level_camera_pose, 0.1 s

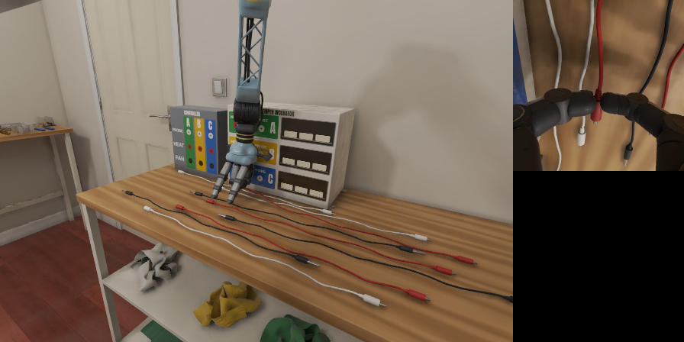R -45 365 842, -6 100 2, -44 -1 -90, 3, tips 0 -15 157, 30 126 155, 0 12 159, -30 126 156. Camera 1222, 1 33 94, 100 -3 0
R489591461494600502456499410003t500500500i500500500m500500500r500500500

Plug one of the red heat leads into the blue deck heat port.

R488590461494600503453499412000t500520487m500469477
